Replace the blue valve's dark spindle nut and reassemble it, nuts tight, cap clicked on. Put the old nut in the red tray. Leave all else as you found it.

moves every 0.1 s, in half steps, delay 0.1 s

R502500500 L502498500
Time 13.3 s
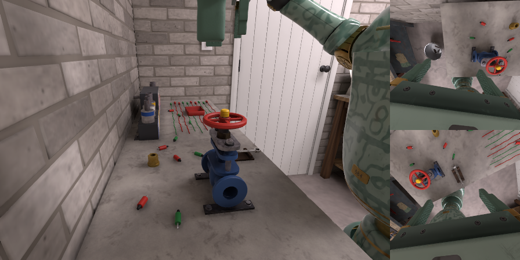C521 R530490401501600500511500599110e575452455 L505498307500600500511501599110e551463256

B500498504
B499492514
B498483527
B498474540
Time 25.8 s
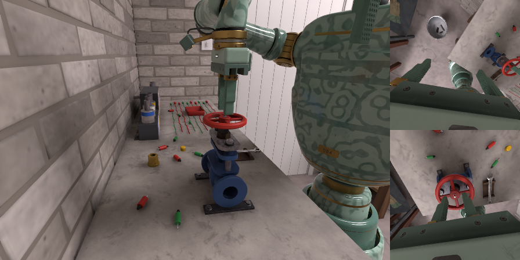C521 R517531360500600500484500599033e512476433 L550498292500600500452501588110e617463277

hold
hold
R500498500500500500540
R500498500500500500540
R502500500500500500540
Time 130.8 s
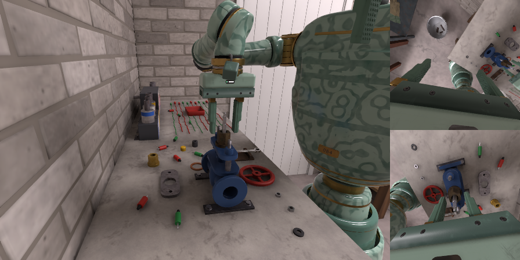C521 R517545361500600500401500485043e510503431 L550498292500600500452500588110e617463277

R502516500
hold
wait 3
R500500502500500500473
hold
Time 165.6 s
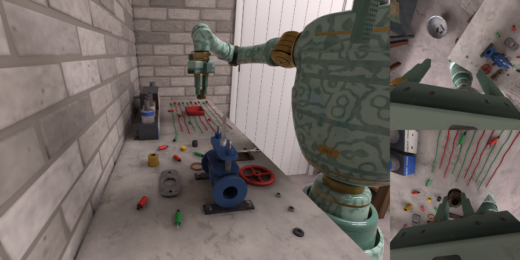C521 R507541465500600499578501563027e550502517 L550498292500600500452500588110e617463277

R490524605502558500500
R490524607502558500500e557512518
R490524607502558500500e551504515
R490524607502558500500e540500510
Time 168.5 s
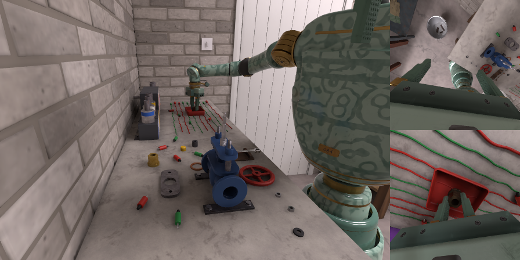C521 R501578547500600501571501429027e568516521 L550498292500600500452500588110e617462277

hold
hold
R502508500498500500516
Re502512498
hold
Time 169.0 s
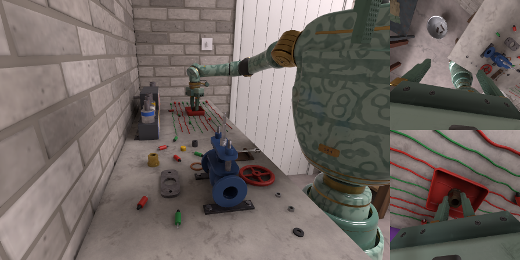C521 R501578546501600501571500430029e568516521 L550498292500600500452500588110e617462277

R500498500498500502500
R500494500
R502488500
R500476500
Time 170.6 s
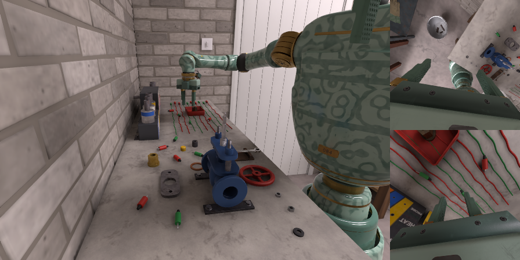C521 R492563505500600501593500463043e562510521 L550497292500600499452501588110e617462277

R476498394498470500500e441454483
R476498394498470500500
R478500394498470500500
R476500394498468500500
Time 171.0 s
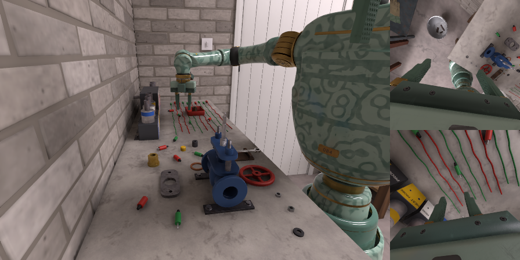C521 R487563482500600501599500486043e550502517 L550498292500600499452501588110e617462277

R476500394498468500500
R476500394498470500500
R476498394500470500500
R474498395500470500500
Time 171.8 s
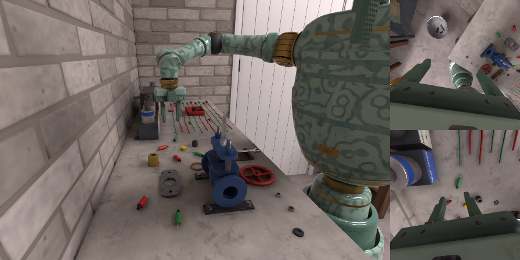C521 R476563433500600501594499535043e518488485 L550498292500600499452501588110e617462277

R474498395498470500500
R474498395498470500500
R474500397500472502500
R477504400500474502500
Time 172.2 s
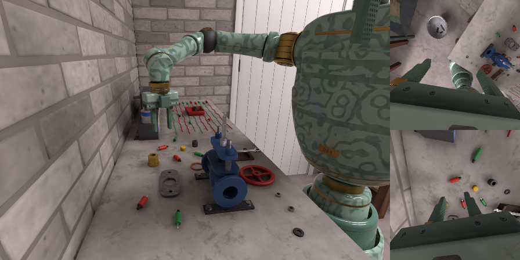C521 R472563413501600500585499553043e512487470 L550498292500600499452501588110e617463277

R479514416498480502500
R484524438498488502500
R491528467
R495524491
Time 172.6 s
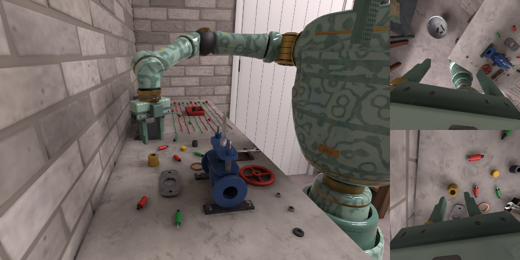C521 R468566395501600501576499565043e508490451 L550498292500600500452501588110e617463277

R498514500
hold
hold
hold
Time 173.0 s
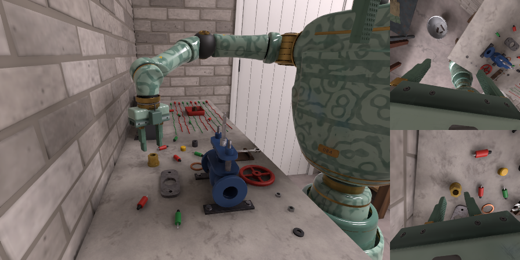C521 R467570393500600500576500565043e508492449 L550498292500600500452501588110e617463277

R500498502
hold
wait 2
R503510504500504500500
R503522506500506500500
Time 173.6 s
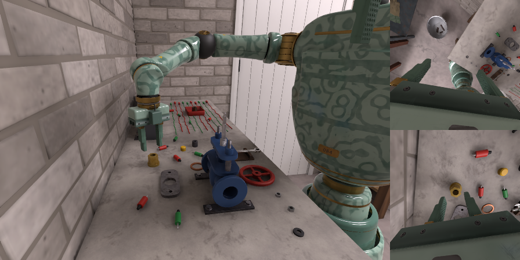C521 R467571394500600500576500564043e508493449 L550498292500600500452500588110e617463277

R501534504
R498540502500502500500
R500536500
R502526500
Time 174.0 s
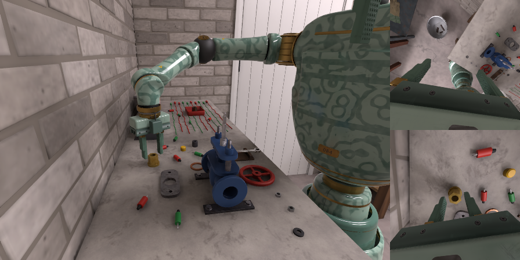C521 R467578395500600501578499563043e508496449 L550498292500600500452501588110e617463277

R502514500
hold
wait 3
R500498500498500500473
hold
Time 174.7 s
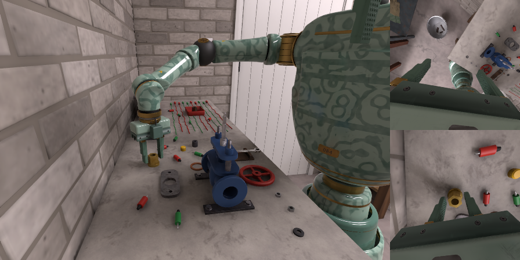C521 R467581394500600500578500563043e508499448 L550498292500600500452501588110e617463277

R502500502500500500500
hold
R502494500
R502482500
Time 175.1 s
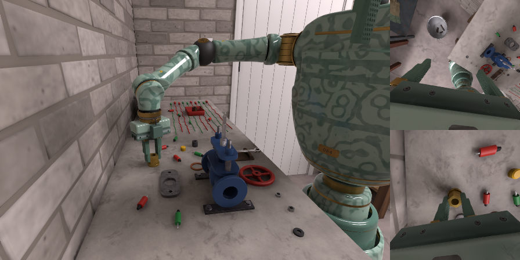C521 R467580394500600500578500563027e508499448 L550498292500600500452500588110e617463277

R502460500500496500500
R502436500500488500500
R506414499500474500500
R512398496500458500500
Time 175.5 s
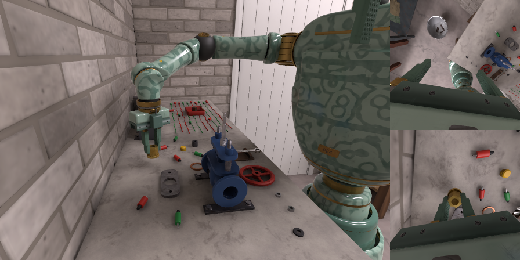C521 R467570394500600500573500568027e508494450 L550498292500600500452501588110e617463277

R517392491502446500500
R522392487502438500500
R531396479502436500500
R541400474500436500500
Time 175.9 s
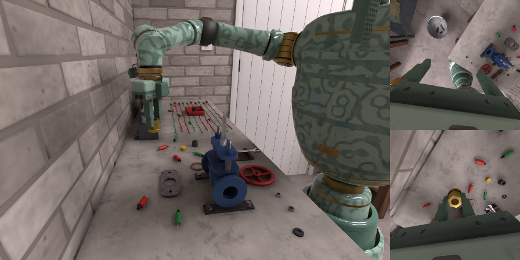C521 R471548392500600500540500592027e510481452 L550498292500600500452501588110e617463277

R552406468500434500500
R561416460502434500500
R572428453502436500500
R579442446500436500500
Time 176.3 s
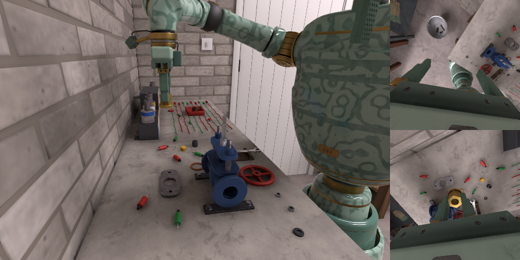C521 R483529384500600500492500600027e513469450 L550498292500600500452501588110e617463277

R584458443500436500500
R588470440502436498500
R590482440502438498500
R588492440500444500500
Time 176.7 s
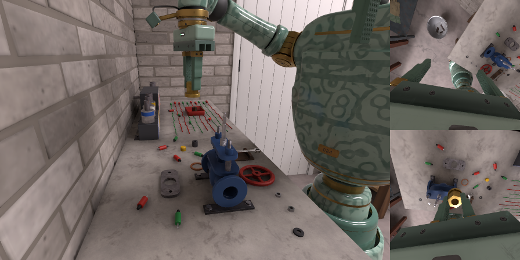C521 R501520371500600501446500584027e516462443 L550498292500600500452501588110e617463277

R577504448498458500500
R559516461500474500500
R537524476500486500500
R515526490
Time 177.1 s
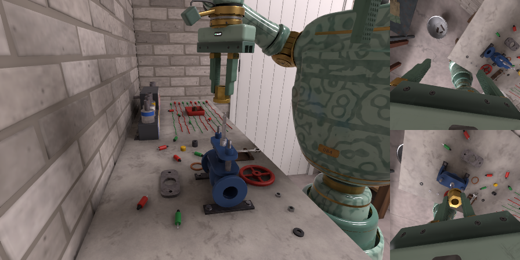C521 R516522361499600501425499566027e518461434 L550498292500600500452501588110e617462277

R504518499
R500506502
hold
hold
hold
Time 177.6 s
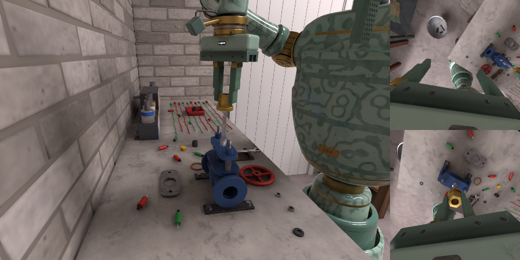C521 R517526360500600500424500565027e517463433 L550498292500600500452500588110e617463277

hold
R502510500
R504524499
R502542500
R500554500
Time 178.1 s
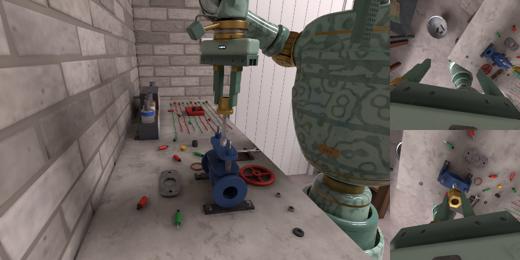C521 R517528360500600500424500565027e517465432 L550498292500600500452500588110e617463277

R500560502
R500556502
R500544500
R502530500
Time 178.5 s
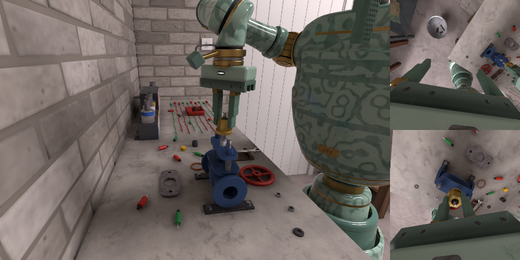C521 R517541360500600500424500565027e514471431 L550498292500600500452500588110e617463277

R502514502
hold
hold
hold
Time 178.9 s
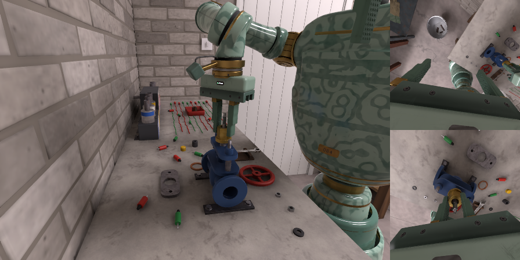C521 R517544360500600500424500565026e513473431 L550498292500600500452500588110e617463277

hold
R500504502500548500500
R500504502500596500500
R500504502500616500500
R500504502498618500500
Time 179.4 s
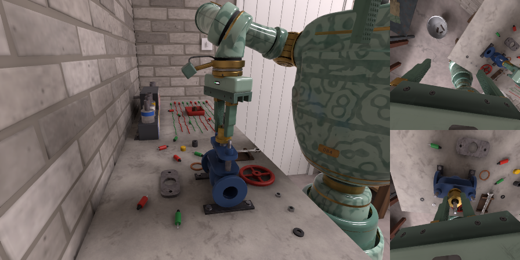C521 R517545360500600500471500596026e513475431 L550498292500600500452500588110e617463277

R500504502498618500500
R500504502498618500500
R500504500498618500500
R500504500498618500500
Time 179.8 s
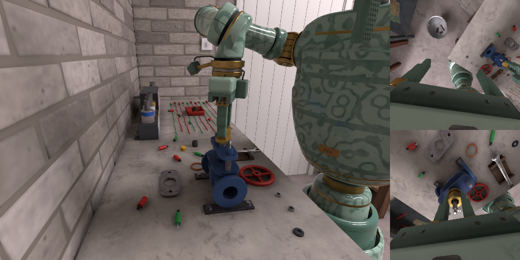C521 R517545360500600501546499589026e513476431 L550498292500600500452500588110e617463277

R500504500498618500500
R500504500498618500500
R500504500498616502500
R500504500498618502500
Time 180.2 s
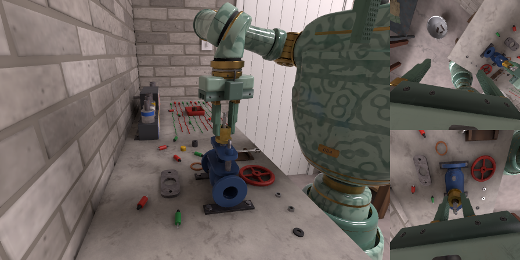C521 R517545361501600501598499522026e512479432 L550498292500600500452500588110e617463277

R500504500498618502500
R500504500498618502500
R500504500498618502500
R500502500498618502500
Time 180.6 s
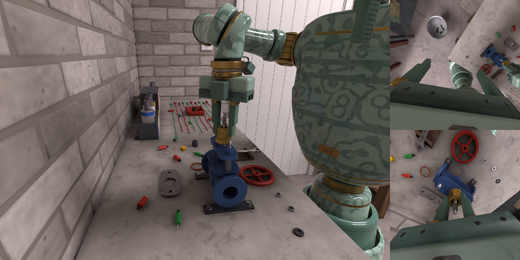C521 R517545361501600500579499439026e511482432 L550498292500600500452500588110e617463277

R500502500500618502500
R500502500500618502500
R500502500500618502500
R500502500500618502500
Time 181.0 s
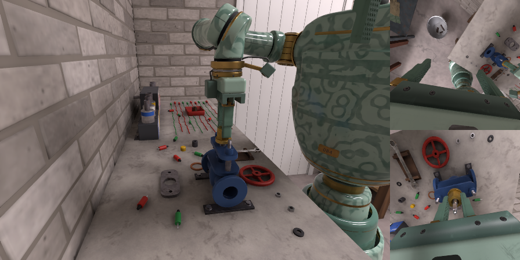C521 R517545360501600500492500400026e510487432 L550498292500600500452500588110e617463277

R500502502500618502500
R500502502500616502500
R500502502500618502500
R500502502500618502500
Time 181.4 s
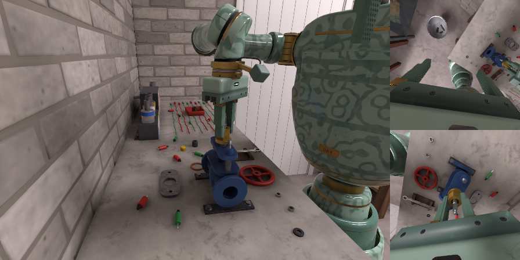C521 R517545360501600500426500433026e510490433 L550498292500600500452500588110e617463277

R500502502500618500500
R500502502500614500500
R500502502500600500500
R500500502500584500500e501546496
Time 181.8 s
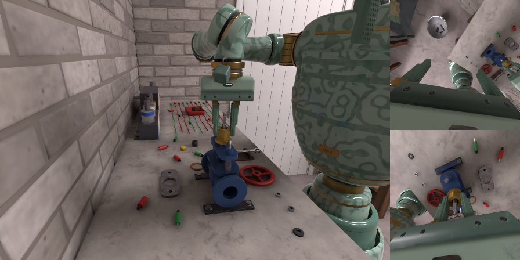C521 R517545360500600500401500512026e510495432 L550498292500600500452500588110e617463277

R500500502500574500500
R500500502500550500500
hold
hold
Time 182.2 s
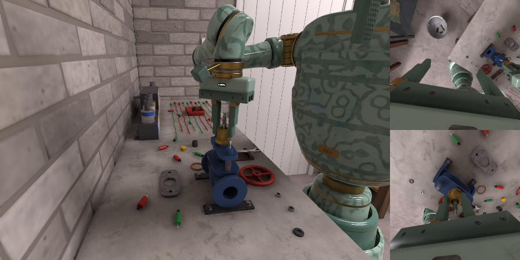C521 R517545360500600500415500553026e511507430 L550498292500600500452500588110e617463277

hold
hold
R500500502500500500516
hold
hold
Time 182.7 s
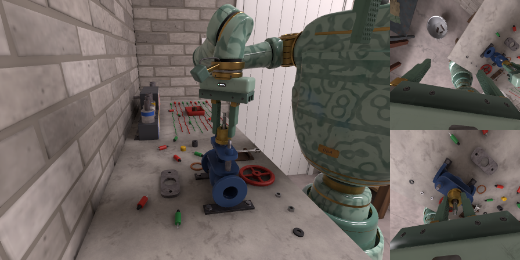C521 R517545361500600500416500554042e511508430 L550498292500600500452500588110e617463277

hold
R502500500500478500500
R502500500500432500500
R500498502500396500500
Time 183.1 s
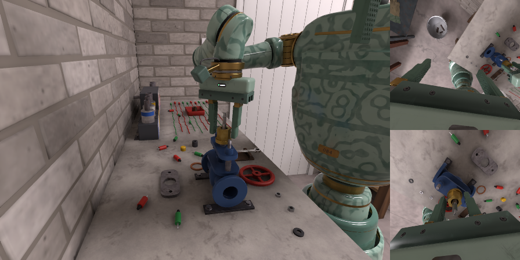C521 R517546360500600500409500542042e511506430 L550498292500600500452500588110e617463277

R500498502500382500500e497476507
R502498502500380500500
R502500500502382500500
R500500500502382502500
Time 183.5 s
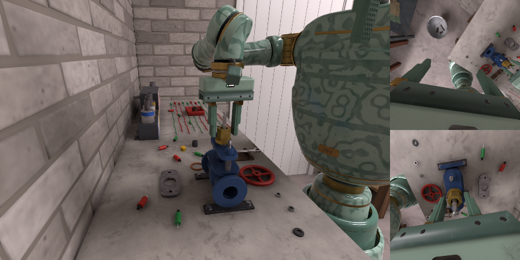C521 R517546361500600500406500467042e510502432 L550498292500600500452500588110e617462277

R500498500500382500500
R502498502500382500500
R502498502500382500500
R500498500500380500500
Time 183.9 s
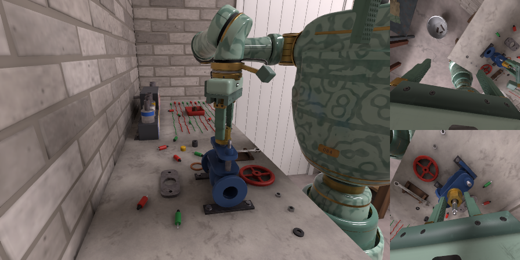C521 R517546360500600500467500406042e510495432 L550498292500600500452501588110e617462277

R500498500500380500500
R500498500500382500500
R502498502500382500500
R502498502500382500500
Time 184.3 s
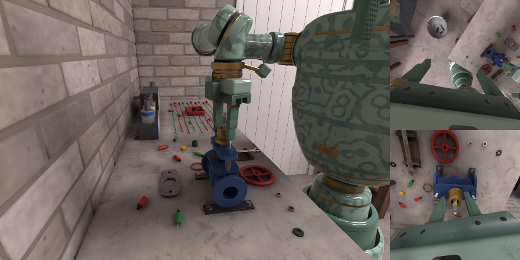C521 R517546360500600500553500415042e510490432 L550498292500600500452501588110e617462277

R502500500500382500500
R500500500500382500500e502486498
R500498500500382500500
R500498502500380500500
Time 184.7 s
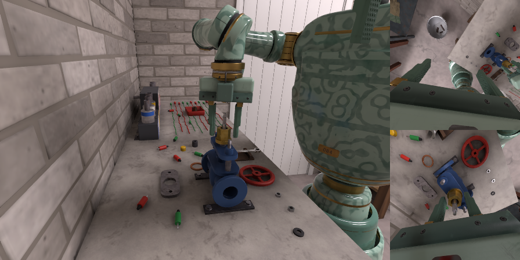C521 R517546360500600500599500488042e510485432 L550498292500600500452500588110e617463277

R502498502500380500500
R502498500500382500500
R500498500500382502500
R500500502500382502500
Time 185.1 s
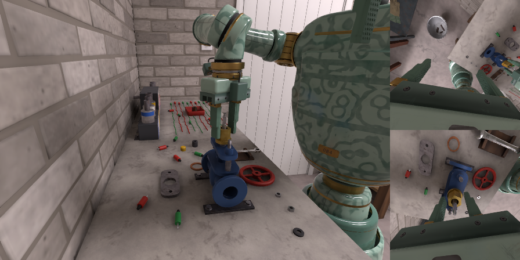C521 R517545360500600500571500570042e511481432 L550497292500600500452501588110e617463277

R502500502502380500500
R500498500502380500500
R500498500500382500500
R500498502500382500500
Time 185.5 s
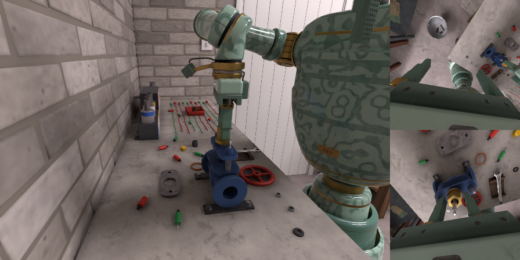C521 R517546360500600500478500598042e512477432 L550498292500600500452500588110e617463277

R502498502500380500500
R502500500502404500500
R500500500502450500500
hold
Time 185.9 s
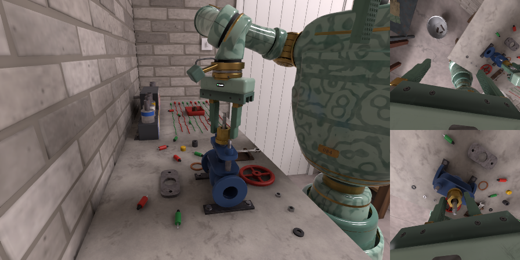C521 R517546360500600500419500559042e513476431 L550498292500600500452501588110e617463277

hold
hold
hold
R502498500498500500473
hold
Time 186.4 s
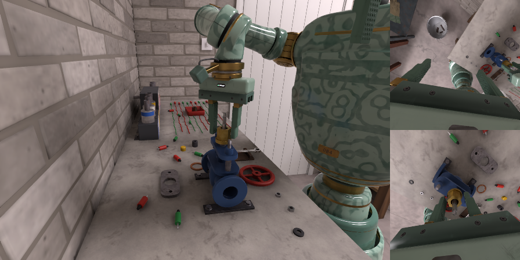C521 R517546360500600500416500554042e513475431 L550498292500600500452500588110e617463277

hold
hold
R500500502500506500500
R500500502500542500500
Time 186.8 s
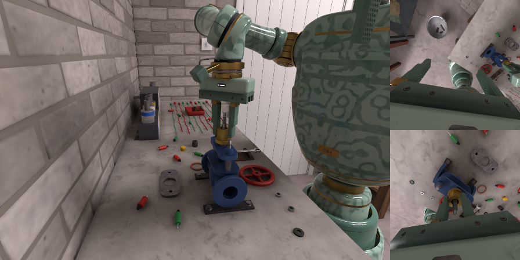C521 R517545360500600500416500554026e513475431 L550498292500600500452500588110e617463277

R500500502500586500500
R500502502500606500500
R500502502500610500500
R500502502500612500500e494520503
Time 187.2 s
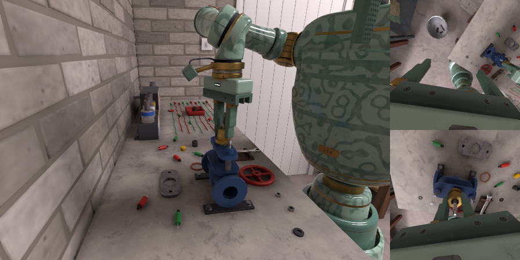C521 R517546360500600500454500589026e512477431 L550498292500600500452500588110e617463277

R502502502500612500500
R502502502500612500500
R502502500498610500500
R502502500498610500500
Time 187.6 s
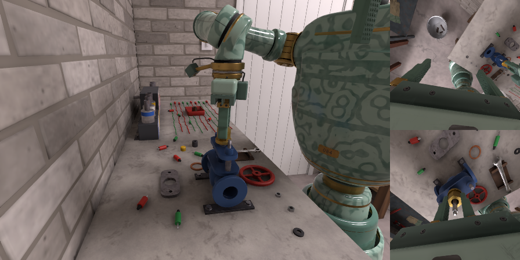C521 R517546360500600500546500589026e511481432 L550498292500600500452500588110e617463277

R500502500498612500500
R500502500498612500500
R500502500498610500500
R500502500498610500500
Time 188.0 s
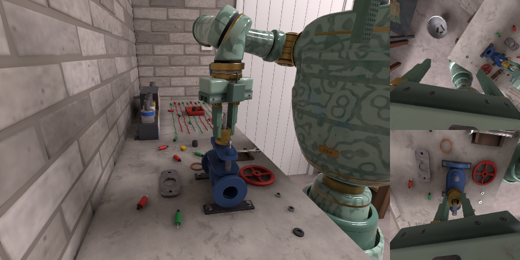C521 R517546360500600501597499526026e511484432 L550498292500600500452500588110e617463277

R500502500498612502500
R500502500498612502500e496526503
R500502500498612502500
R500502500498612502500
